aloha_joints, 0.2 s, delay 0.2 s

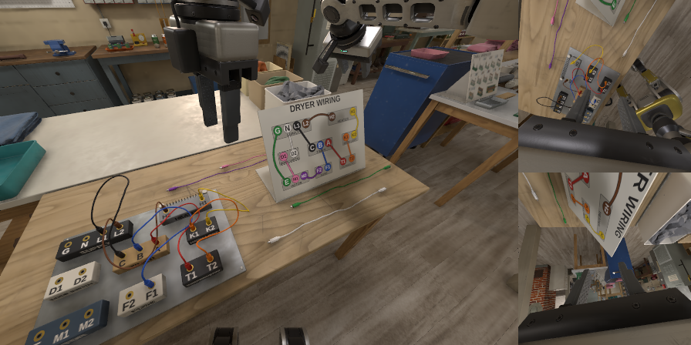R joints 117 17 -118 58 75 -84 -96, 662 -265 1159, 48 -55 -68, 74 67 -2, 49. L joints 120 23 -88 99 121 -103 29, 358 59 1161, -4 6 -100, -77 -64 -1, 50. Torso joints 420. Base. Head 0 45. Camera 122 0 1296, 71 0 -71, 0 -100 0
[2.092, 0.404, -1.531, 1.726, 2.117, -1.796, 0.504, 0.45, 2.043, 0.304, -2.063, 1.008, 1.305, -1.459, -1.677, 0.45, 0.420, 0.000, 0.000, 0.000, 0.001, 0.785]

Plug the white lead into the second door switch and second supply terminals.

[2.092, 0.405, -1.531, 1.727, 2.117, -1.795, 0.504, 0.45, 2.043, 0.302, -2.064, 1.007, 1.305, -1.460, -1.677, 0.45, 0.420, -0.017, 0.001, -0.195, 0.001, 0.785]
